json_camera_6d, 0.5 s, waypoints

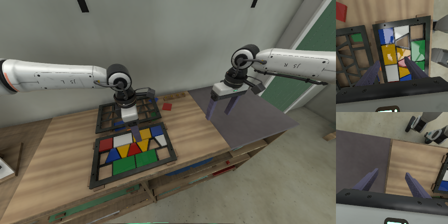R 237 11 531, 0 70 72, -95 22 -22, 96. L -139 83 504, 0 70 72, 32 68 -66, 86. Base. Head 0 46. Camera 502, 0 -70 -72
{"right": {"position": [0.237, 0.011, 0.531], "rotation": [0.312, 0.683, -0.660, -0.950, 0.222, -0.219], "gripper": 0.096}, "left": {"position": [-0.139, 0.083, 0.504], "rotation": [0.947, -0.230, 0.224, 0.321, 0.680, -0.659], "gripper": 0.086}, "base": [0.000, 0.000, 0.000], "head": [-0.001, 0.801]}

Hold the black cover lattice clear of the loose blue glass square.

{"right": {"position": [0.236, 0.011, 0.531], "rotation": [0.312, 0.683, -0.661, -0.950, 0.222, -0.219], "gripper": 0.096}, "left": {"position": [-0.242, -0.023, 0.616], "rotation": [0.950, -0.219, 0.223, 0.313, 0.684, -0.659], "gripper": 0.086}, "base": [0.000, 0.000, 0.000], "head": [-0.001, 0.800]}
